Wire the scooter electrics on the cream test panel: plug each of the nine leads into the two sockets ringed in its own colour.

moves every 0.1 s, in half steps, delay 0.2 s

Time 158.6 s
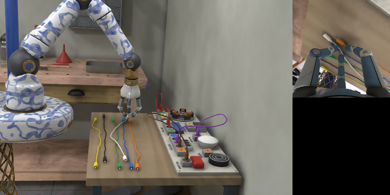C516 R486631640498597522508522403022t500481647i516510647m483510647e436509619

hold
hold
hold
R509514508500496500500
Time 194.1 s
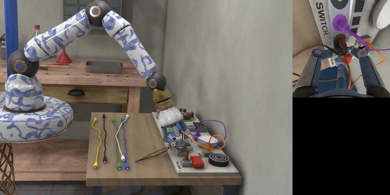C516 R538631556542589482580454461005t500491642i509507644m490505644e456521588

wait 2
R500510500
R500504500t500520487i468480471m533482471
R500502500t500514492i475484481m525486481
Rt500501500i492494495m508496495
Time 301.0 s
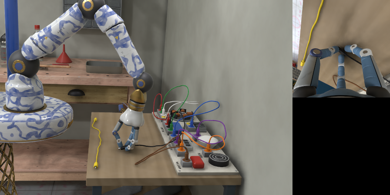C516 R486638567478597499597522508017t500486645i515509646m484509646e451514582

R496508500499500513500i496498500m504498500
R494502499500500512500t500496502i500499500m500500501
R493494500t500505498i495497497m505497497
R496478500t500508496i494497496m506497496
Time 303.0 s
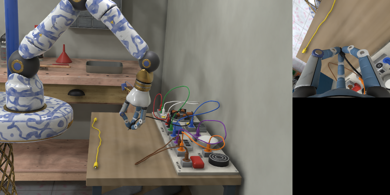C516 R494613569484598514595512529007t500489644i510505645m489506645e440505576

R554422512523480474500t500514492i475489482m524490483
R556420516521480473500m525489483
R560418516519480474500i474488481m525489482
R563432516516480475500
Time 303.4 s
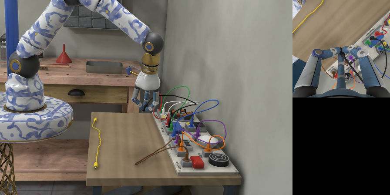C516 R506596573499596529590488543007t500489644i510505645m489506645e435502571

R565456517512480472500
R562496517511480471500
R552540516508480472500
R545576511504480474500
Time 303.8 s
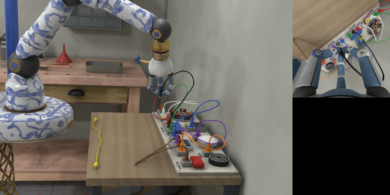C516 R520586577512591539578467554007t500489644i510505645m489506645e437504568

R539594510501478475500e536536480
R536602510500478474500t500515492i474489481m526490482
R534602509497480475500
R528596508497482479500
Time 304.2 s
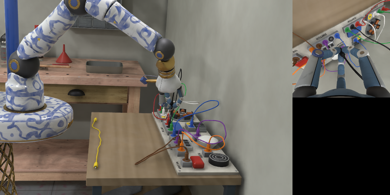C516 R530604579522587544560453565007t500489644i510505645m489506645e445512563

R518584504497486486500
R511564502498494492500
R502542501
R499522502i473490480
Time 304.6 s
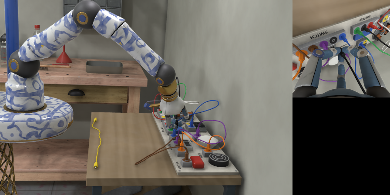C516 R535621581527585545547448571006t500490644i510505645m490506645e452522558

R497508501500500500500
hold
hold
hold
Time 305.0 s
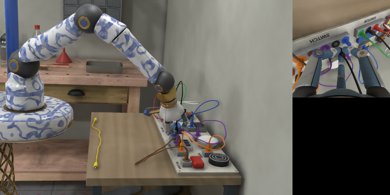C516 R535624581528585545547447571006t500490644i510506645m489506645e452524558

hold
hold
hold
Rt500513492i473489480m527490482
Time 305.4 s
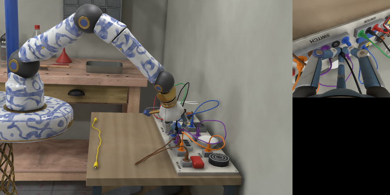C516 R535624581528585545547447571006t500490644i510506645m489506645e452523558

hold
hold
R497508498489500507500
R495514497479500515500
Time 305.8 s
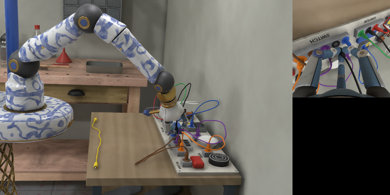C516 R535624581528585545547447571006t500490644i510506645m489506645e452523558

R502514501484500511500
R506510501
R504508500
R502508501
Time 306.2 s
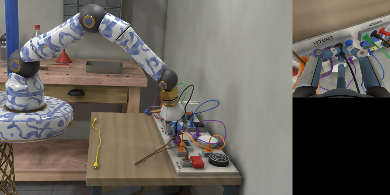C516 R534627580521591536550458576006t500490644i510506645m490506645e455524564

R500510500
R500512500t500512493i473490481m527490481
hold
hold
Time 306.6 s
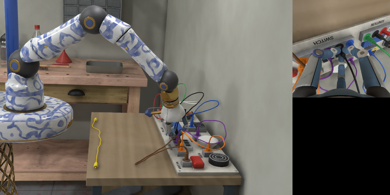C516 R535628580522591536550458576006t500490644i510506645m490507645e456525564

R498508499m526490482
hold
hold
R500512500t500518489i465484469m534485471
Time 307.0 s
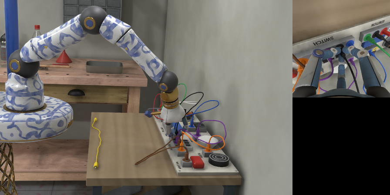C516 R535629580522591536550458576006t500491643i509506645m490507645e456525564

R502518501t500519487i464483466m536484468
R502522501t500519487m536483468
R501524503i465483469
R499522502t500518488m535484469
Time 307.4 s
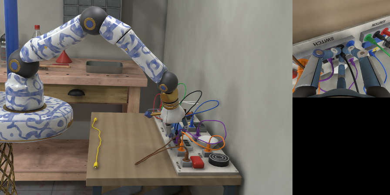C516 R535630580522591536550458576005t500492643i509507644m490508645e456526564

Rt500521485i468479470m532479470
R500518500
R502518501
hold
hold
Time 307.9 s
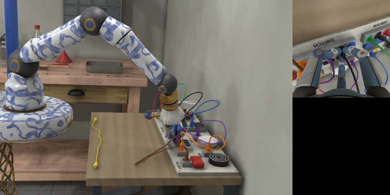C516 R535631580522591536550458576005t500492642i509507644m490508644e456526563

R502510501
R500502500t500516490i474484480m526484480
Rt500506497i490494495m510494495
R501504498t500500499i500501500m500501500
Rt500499500i500501500m499501500
Rt500499499i501501499
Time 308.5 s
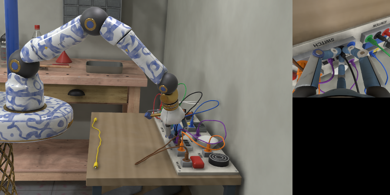C516 R535630580522591536550458576007t500491643i510507645m489508645e456526564

Rt500499500i500500499
R500500500t500498500i500500499m499500499
R500494500t500496501i501500500m498501500
R500486500m498501500
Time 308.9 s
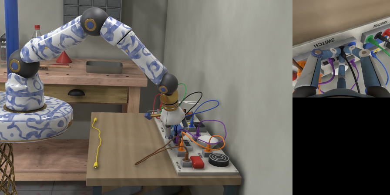C516 R535631580522591536550458576011t500490642i512509645m488509645e456526564

R495472492t500488503i509504501m492504501
R489460484t500486503i511506501m489505501
R482452472t500487503i510505501
R476446464i506503501m494502501
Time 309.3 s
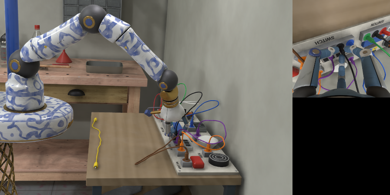C516 R533625578522591536550458576027t500479644i518511646m481512646e454522563

R475432461t500496501
R478418467
R481408474497498501500i501500500m499500500
R483404478493496500500
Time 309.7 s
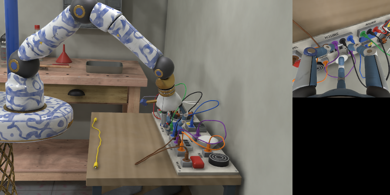C516 R528610571522591536550458576040t500472646i524514647m476514647e446514562

R481406481486494500500
R478418486477490502500t500502500i497498500m502499500
R472436488470486503500t500508500i496498500m504498500
R466456483467484501500t500509500i496498500
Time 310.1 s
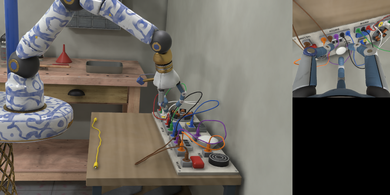C516 R524591566520594527547467582041t500472646i524514647m475514646e437504566

R453490478464484501500t500504500i496497500m504498500
R441520470463484503500t500503500i496497500m504498500
R436542467466484505500i496498500m504498500
R431554464468484506500t500503499i496498498m504497498
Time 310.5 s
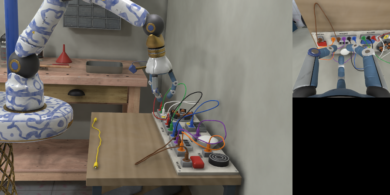C516 R514588561518598504537490592028t500479646i519511647m480512647e429497574

R425560461470482507500t500512495i485491492m515491492
R424560460473482509500t500502500i497498499m503498499
R422560459478484512500t500507497i490494495m510494495
R422562459483482513500t500494503i507504504m494504504
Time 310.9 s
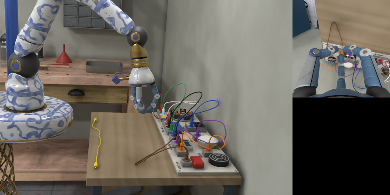C516 R498600552514598484524512596007t500487644i509505642m490506642e424494577

R422562459488482511500
R423562457493482512500i508505504
R423562457498482515500m496502502
R425564458500482514500
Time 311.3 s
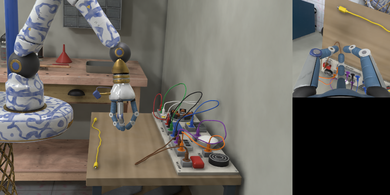C516 R481614542509597477509523597019t500482646i515508646m485509646e423494575

R436564463502484513500
R450560471503486511500
R470548484503490507500
R486532492
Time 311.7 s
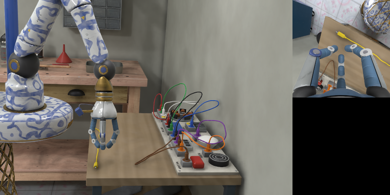C516 R467628534502598479495522598022t500481647i516509646m484509647e428498568

R495516497
hold
hold
hold
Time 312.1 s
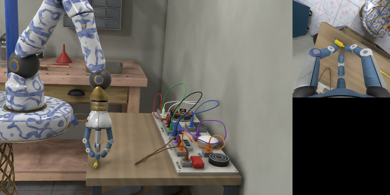C516 R465633533502598479493521598022t500481647i516509646m484509647e431500566

hold
R495510490
R490522482
R493526484
R498522492
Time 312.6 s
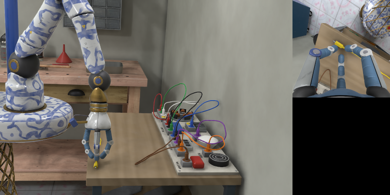C516 R464635531502598479493521598022t500481647i516509646m484509647e432502565

R501512494
R501504491
R502506489
R502506489499500502500t500501501i498499500m502499500
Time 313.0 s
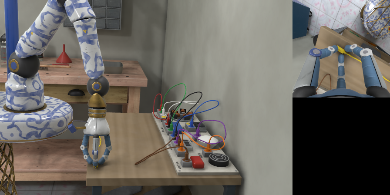C516 R464638529502598479493521598021t500483646i516509646m484509647e434504563

R501508491494500501500t500503501i496498500m504498500
R501510494491500499500t500498501
R500510496487500499500i496498500m504497500
R500510496487500499500i496498500m499500500
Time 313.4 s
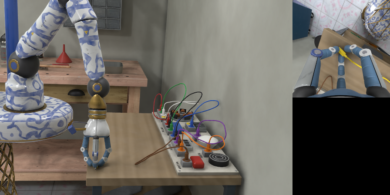C516 R464638527502597475493525597014t500486645i514508646m486508647e437504566

R500502496490500501500t500499501i499500500m500499500
R500492493493500500500t500508497i494497497m506497497
R500476496t500509496m509496496
R500464500t500507497i490495495m511495495
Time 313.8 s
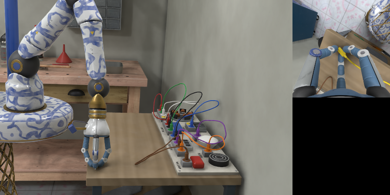C516 R464638526502595468493532595014t500484646i512507646m487507646e441505574

R500474500i489495494m511494494
Rt500504499i487495493m512494494
Rt500505498i487495493m513494493
Rt500507497i486495492m514495492
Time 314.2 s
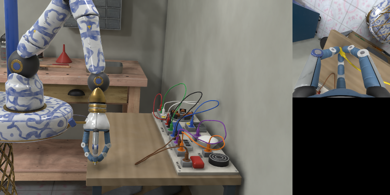C516 R464633526502595468493533594009t500487645i511505645m488505645e436502574

Ri485494492m515494492
Rt500508496i484494491m516494491
R502492504499502497500t500508496i483493490m517493490
R506478509499504494500t500509495i482493489m518493489
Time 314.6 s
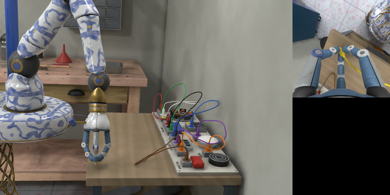C516 R464633526502595468493533594008t500488645i510505645m489505645e436502574

R516458519499506490500t500510495i481493488m519492488
R528440534498508485500i480492488m520492488
R542434550495510481500t500511495i479492487m521491487
R551440562497512479500t500511494i478491486m522491486
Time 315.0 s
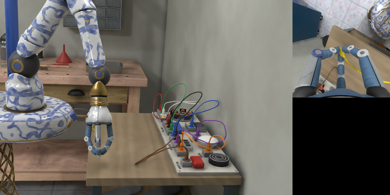C516 R468624531508594466500534594008t500488644i510505645m489505645e429497579

R557446568499512478500t500512493i477491485m523490485e463484552
R558448569499510478500t500513493i476490484m524490484e467488545
R562448571501508479500t500513492i476490483m525489483
R561448568503508480500t500514492i475490482m526489482
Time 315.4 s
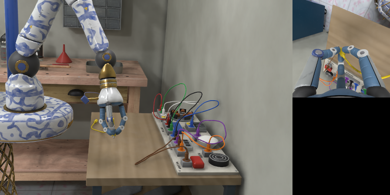C516 R480612545520591463513534593007t500489644i510505645m489505645e420493590

R561450568503508480500i474489481m527488481
R562450571504508482500
R562450571507508481500
R561448568511506483500
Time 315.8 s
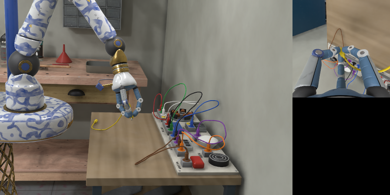C516 R494601560531588464524530592007t500489644i510505645m489505645e416491594

R561448568512506484500
R562448571514506485500
R562450571515504488500i473490481m527489481
R561450568515504488500
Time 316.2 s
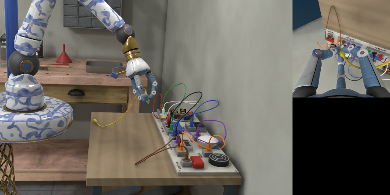C516 R507589576539587469532518593007t500489644i510505645m489505645e415491596

R563454570518506490500
R564462571521506492500
R566476572524504491500
R569488575528504494500
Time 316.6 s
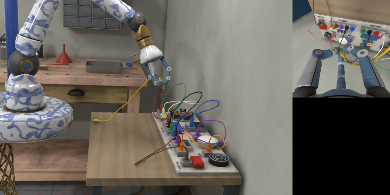C516 R521579592544587479537504593007t500489644i510506645m490506645e419493599

R570496577528506496500
R569504575530506497500
R560522566532508498500t500513493m528489480e555536510
R552544553533508499500
